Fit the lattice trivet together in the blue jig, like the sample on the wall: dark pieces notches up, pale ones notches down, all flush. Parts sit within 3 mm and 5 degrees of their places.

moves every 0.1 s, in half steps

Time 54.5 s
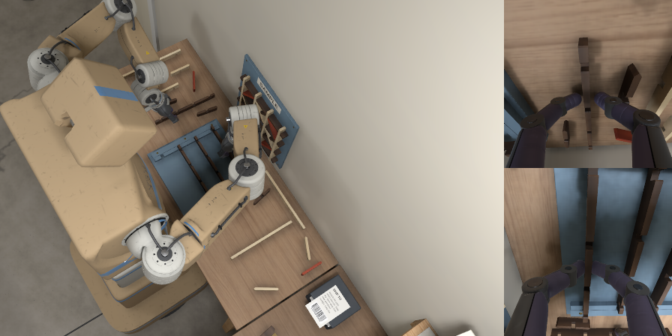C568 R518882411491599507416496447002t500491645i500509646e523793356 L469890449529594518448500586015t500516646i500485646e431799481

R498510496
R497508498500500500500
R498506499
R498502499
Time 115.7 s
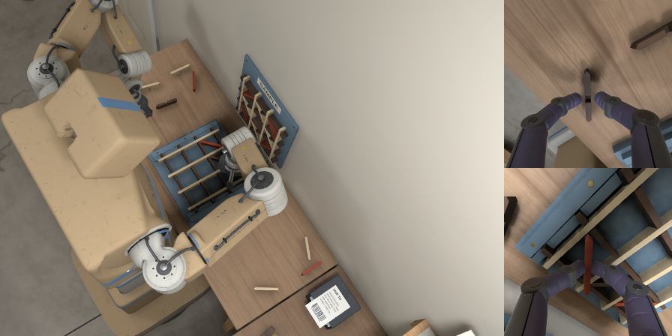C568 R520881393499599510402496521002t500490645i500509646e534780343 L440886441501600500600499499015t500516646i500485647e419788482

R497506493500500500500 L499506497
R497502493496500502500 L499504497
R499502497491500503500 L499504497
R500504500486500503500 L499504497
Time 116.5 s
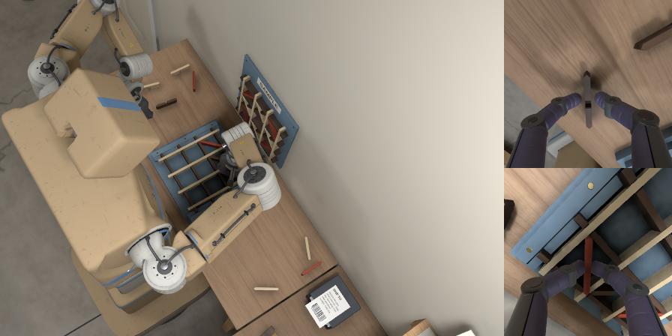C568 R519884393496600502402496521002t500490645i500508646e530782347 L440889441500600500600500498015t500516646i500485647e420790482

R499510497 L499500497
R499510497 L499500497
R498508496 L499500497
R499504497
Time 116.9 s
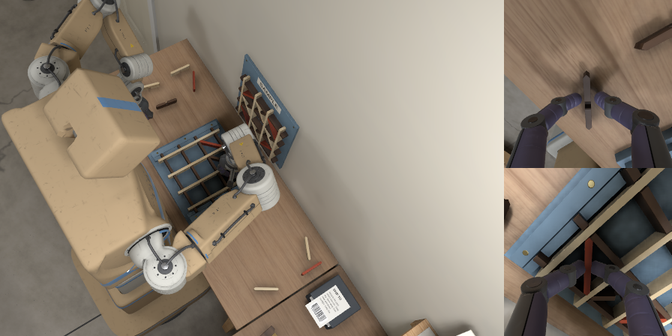C568 R519886393496600502402496521002t500490645i500508646e530784347 L440890441500600500600500498015t500516646i500485647e420791482

hold
hold
Rt500518491i500473484 Lt500498500i500502500
Rt500509496i500486494 L497498498t500494500i500505500
Rt500499500i500500501 Li500505500
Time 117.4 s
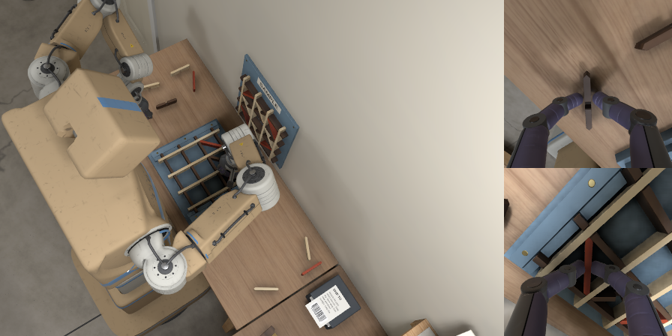C568 R519886393496600502402496521003t500490645i500509646e529785347 L440890441500600500600500498008t500512646i500487647e420791482

Rt500498500i500502500 L499498497t500494500i500505500
Rt500496500i500504500 L501494496i500506500
Ri500503499 L501480496t500492496i500512495
R499494494 L502466494500498500500t500485492i500523488
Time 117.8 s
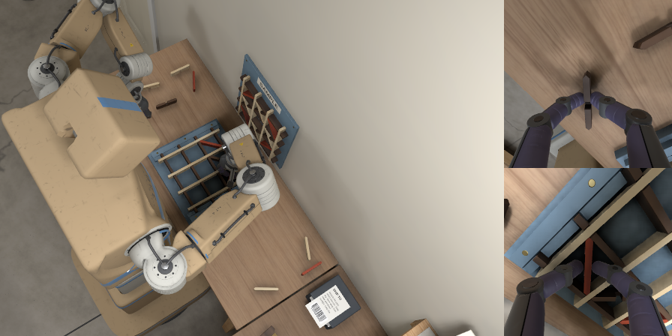C568 R519886393496600502402496521010t500486645i500512646e529785347 L440887441500600500600500498003t500510646i500490647e420790482

R499480494i500503500 L510460485499492502500t500479487i500531480
R505466489t500499501 L519460474499484502500t500479488i500530481
R523458472e520460477 L530466462501474503500t500479489i500530482
R539456452498502499500t500499501e533458462 L535474454501466503500
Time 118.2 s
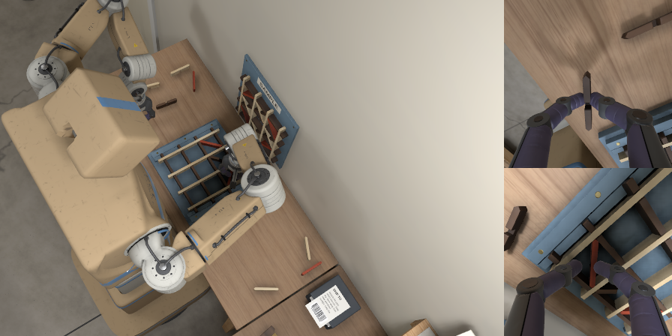C568 R523880390497600502402496521014t500485646i500515646e532780344 L444880436499600500599501512001t500509646i500491646e427785480

R557464432t500499500i500501500e542464444 L539480449501464503500
R569474418 L542484448501462503500
R574484410 L543488447501462503500
R574488410498502499500 L540490447501462503500
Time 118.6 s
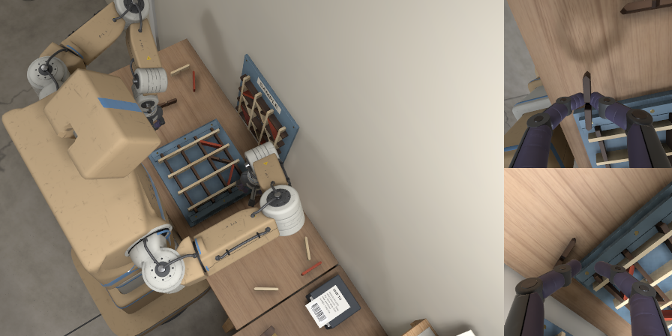C568 R537875373497600502403497522015t500484646i500516646e542773330 L453878425497600500593503538001t500509646i500491646e442783471

R573492412 L539492449499462502500
R576494411498502499500 L540494447499460502500
R576496411498502499500e525504418 L539494449501462503500e548496453
R574496410e521514418 L539494449502462501500
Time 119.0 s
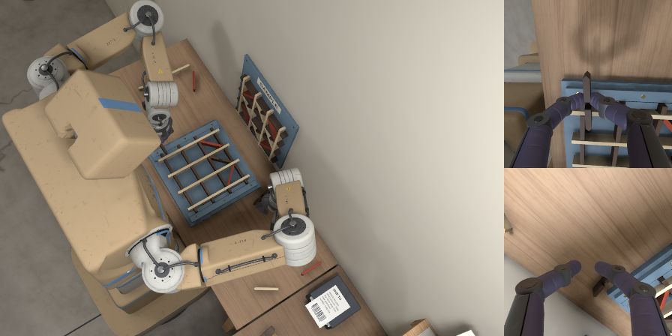C568 R553874355498600501403497524015t500484646i500516646e548772312 L462877415495600499579504562001t500509646i500491646e453783462

R574498410499502497500e515518419 L540496450502462501500
R573502412 L539498449501462503500e542486448
R574502415498502499500e505518438 L539496449501462503500e537484445
R574504415498502499500 L540496450502462501500
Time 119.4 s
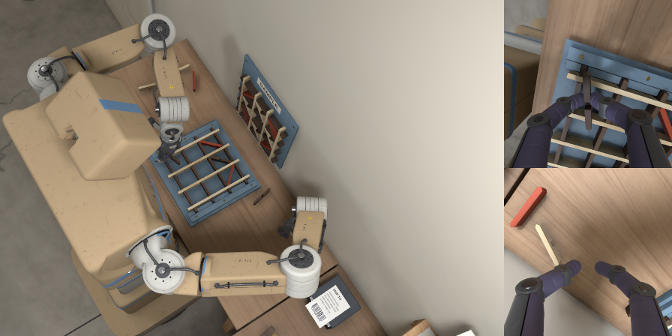C568 R569875337498600501403498525015t500484646i500516646e551775296 L470877404494600499559505581001t500509646i500491646e462781451

R574508415498502496500 L539498452502462501500
R570512417498502496500e500526464 L539500452502462501500
R560520427e497532479 L537502452501462503500
R545528443e498536492 L535502454501464503500
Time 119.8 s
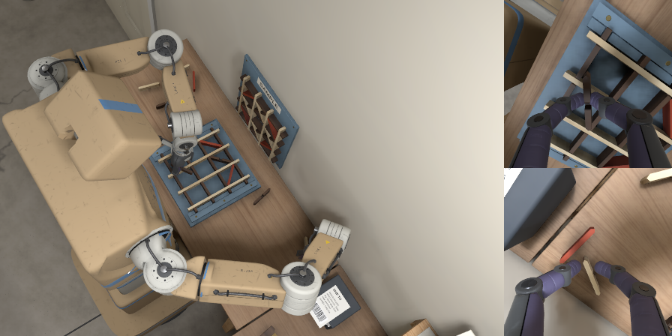C568 R583879321499600501403499526015t500484646i500516646e550780287 L479877394492600498535505594001t500509646i500491646e467783441

R526530469499502497500e501532503 L526506464500472500500
R509528487 L516510477501478498500
R500514500 L507506490501488498500
R497504501
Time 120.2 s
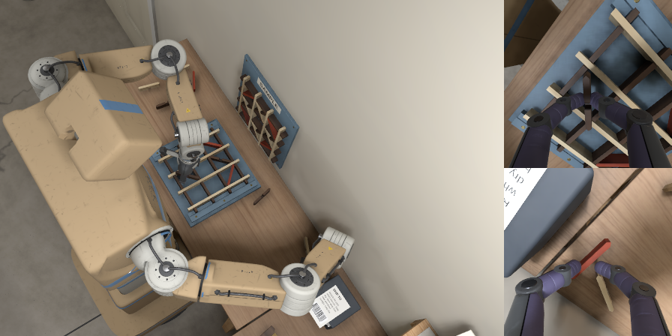C568 R586885318499600500404499527015t500484646i500516646e550784288 L483879390492600498522504598001t500509646i500491646e469786435

L497498501
hold
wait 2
R496494502 L496498502
R495494504 L495498504
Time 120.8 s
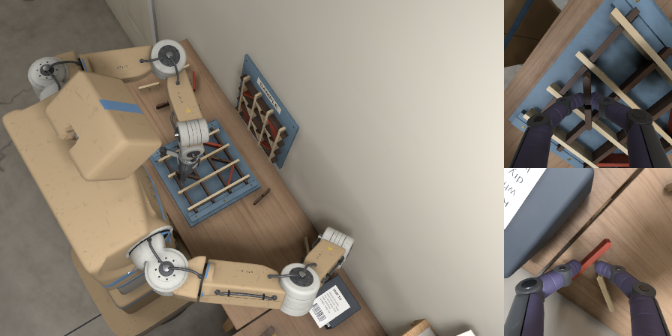C568 R586885318500600500404500527015t500484646i500516646e550784287 L483879390492600498522504597001t500509646i500491646e469786435

R493494503
L496498502
hold
hold
R497498501t500496500i500504500 L497500501
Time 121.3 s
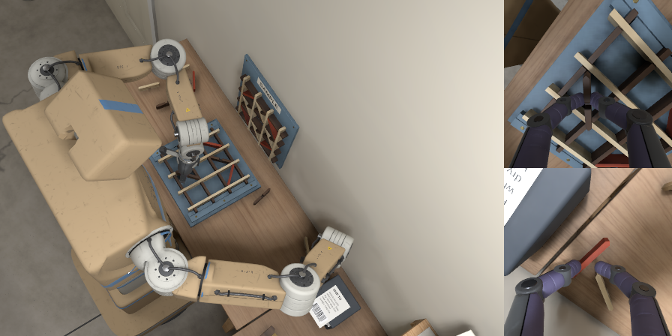C568 R585884318500600501404500527016t500484646i500516646e550784287 L482879390492600498522504597001t500509646i500491646e469786435

R496500502 L497504501497500501500
R494502501t500497500 L497508501494500501500
R494504501498500499500 L498510503
R496506499 L499506502497500498500
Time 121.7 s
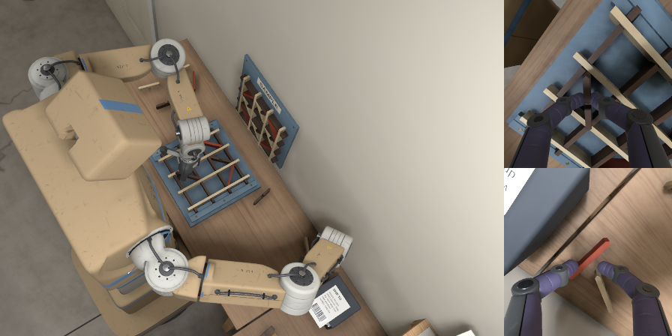C568 R585886319500600500404500527023t500480646i500519646e550785288 L483881390491600495522506597001t500509646i500491646e469787436

R496506499 L498502499497500493500
R496506499 L496502499498500489500i500531481
R496506499 L493504500497500486500
R497506501 L492506502
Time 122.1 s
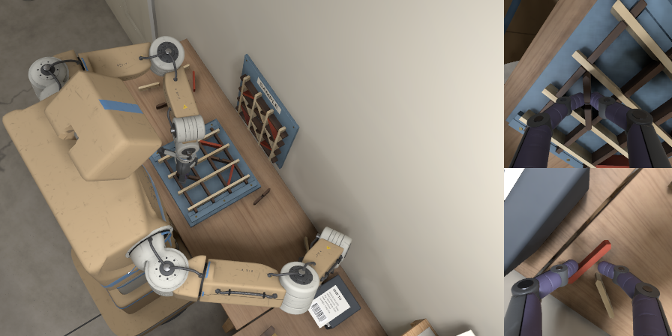C568 R585888318500600500404500527023t500480646i500519646e550786289 L482882390499600493522507597001t500509646i500491646e467788439

R497504501 L494506501498498496500
R497502501 L497508501
R497502501 L497508501
L496510499
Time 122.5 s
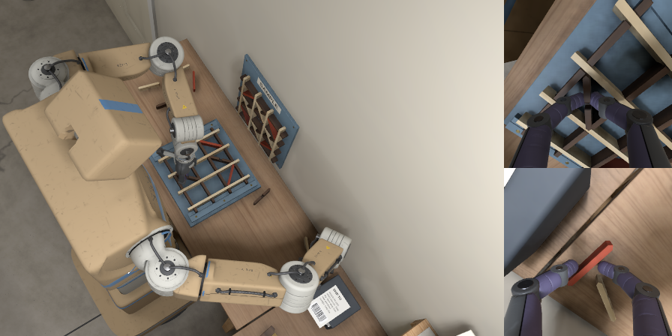C568 R585889318500600500404500527023t500480646i500519646e550787289 L482885390499600493522507597001t500509646i500491646e467790440

R496500499 L494510501
L497508501
R496498499
L497498501
hold
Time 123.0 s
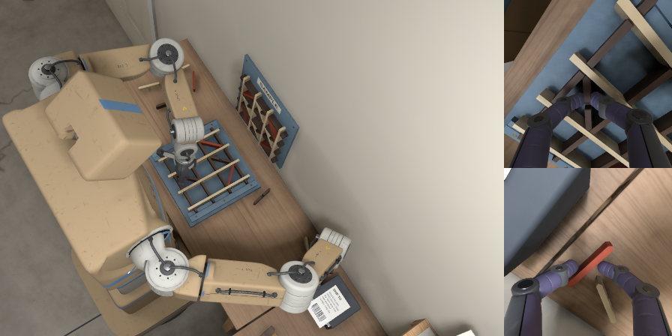C568 R585890318500600500404500527023t500480646i500519646e550788289 L482886390499600493522507597001t500509646i500491646e467792440

hold
Rt500505500i500496500 Lt500489495i500517492
Lt500500499i500501500
Rt500505500i500496500 Lt500502500i500498500
Rt500505500i500496500 Lt500504500i500496500
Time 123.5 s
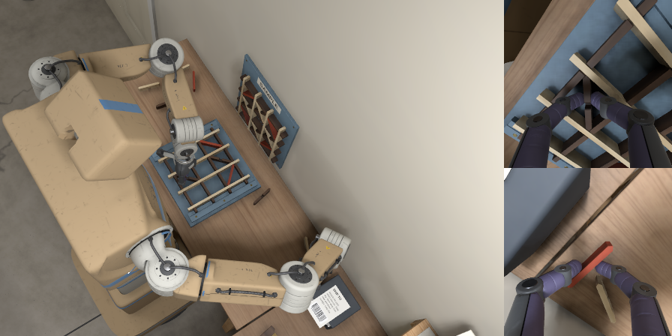C568 R585890318500600500404500527015t500485646i500516646e550788289 L482886390499600493522507597005t500511646i500489647e467791440

Rt500505500i500496500 Lt500505500i500495499
Rt500505500i500496500 Lt500505500i500495500
Rt500505500i500495500 Lt500503500i500497500
Rt500501500i500499500 Li500499500
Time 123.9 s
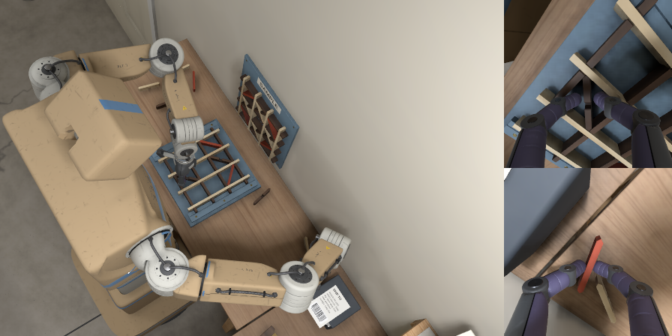C568 R585890318500600500404500527007t500490646i500513647e550788289 L482886390499600493522507597014t500515646i500484646e467792440

Rt500507496i500488495
Rt500515492i500477488
Rt500520489i500470483 Lt500502501
Ri500472484
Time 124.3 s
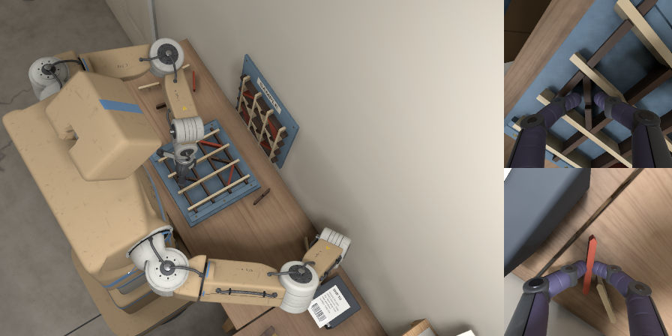C568 R585890318500600500404500527002t500492645i500510646e550788289 L482886390499600493522507597014t500516646i500484646e467792440

Ri500472484
R497498501t500519490
hold
R496496499
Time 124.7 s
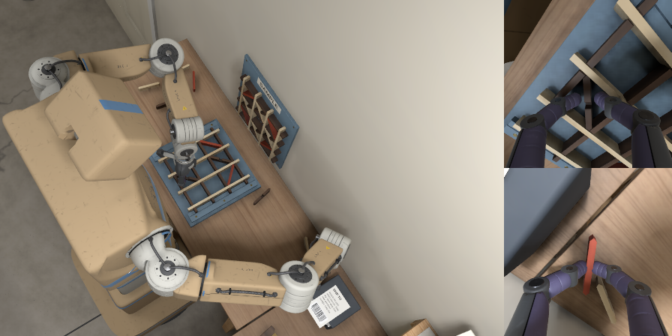C568 R585890318500600500404500527002t500492645i500510646e550788290 L482886390499600493522507597015t500516646i500484646e467791440

R496484499 L496490502
R496468502 L496474502
R496450507500496500500 L492460516500496500500
R492434512500486500500 L486454536502488501500
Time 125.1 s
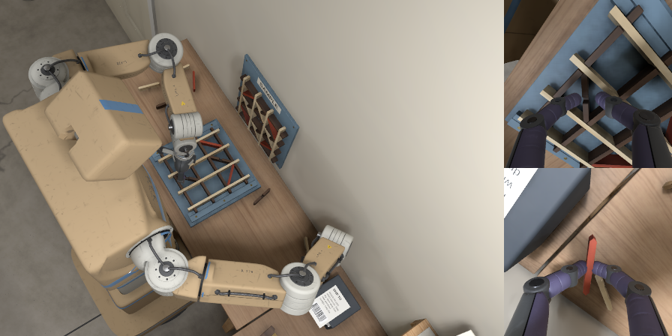C568 R585883319500600500403500525002t500492645i500510646e550784288 L481881392500600493520507598016t500517646i500484646e466789442

R479428524501476503500 L477458564502480501500t500499499
R459430540501468503500 L471468587502476501500e462470571
R442440555499462502500 L466478602503474502500t500499500
R430456559499460502500e500470522 L463486605503472502500
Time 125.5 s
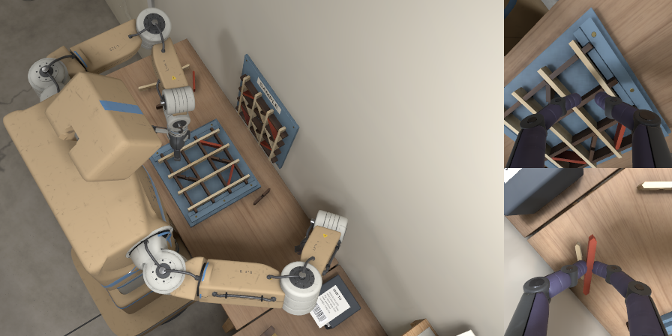C568 R577870328500600500400500501002t500492645i500510646e550777287 L476875411500600495502505600015t500516646i500484646e458783456

R421468561499458504500e502476530 L464492608503470502500
R418478558499460504500e501482534 L465498607503472502500
R415482559499460504500 L462500607503472502500
R414486558501460503500 L462502607504472501500
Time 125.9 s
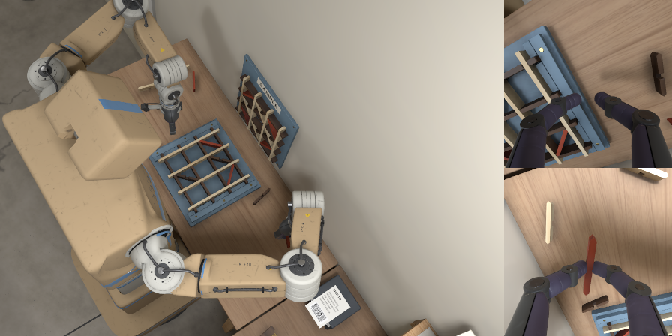C568 R560866340498600499404498472002t500492645i500510646e550772293 L469875433500600497481503598015t500516646i500484646e442781471

R412488557502462504500 L463506605504472501500
R413492555502462504500 L465510604504472501500
R412494552502460504500 L468518592503474499500
R412494552502460504500 L475528574503478499500
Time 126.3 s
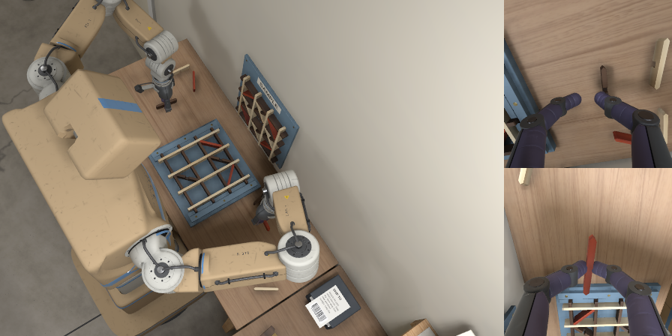C568 R542865352496600499416496446002t500492645i500510646e550771303 L462878453500600498463502593015t500516646i500484646e425782480

R412496549502460504500e487496570 L482534548502482501500
R411498551502460504500e483494573 L491534525502486501500
R410500548502460504500 L498524506503492499500e509510497
R409502547502460504500 Le509504497
